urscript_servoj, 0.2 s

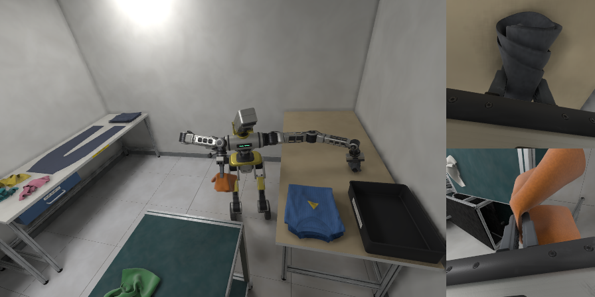R joints 138 41 -109 115 -89 79 -13, 467 -159 1067, 61 -6 -79, -79 9 -61, 8. L joints 131 95 -128 39 -99 78 107, 212 808 829, 5 20 -98, 31 93 21, 35. Torso joints 298. Base. Camera 1472 -13 1913, -84 -9 -54, -3 99 -13
servoj([2.4121, 0.7196, -1.9102, 2.0011, -1.5525, 1.3786, -0.2238]) # right
rq_move(238) # right
servoj([2.2831, 1.6509, -2.2347, 0.6804, -1.7213, 1.3666, 1.8734]) # left
rq_move(174) # left
set_torso([0.298])
set_base([0.000, 0.000, 0.0000])

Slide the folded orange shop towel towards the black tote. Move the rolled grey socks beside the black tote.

servoj([2.4123, 0.7197, -1.9101, 2.0011, -1.5525, 1.3788, -0.2202]) # right
rq_move(242) # right
servoj([2.2704, 1.6500, -2.2583, 0.6780, -1.6910, 1.3440, 1.8746]) # left
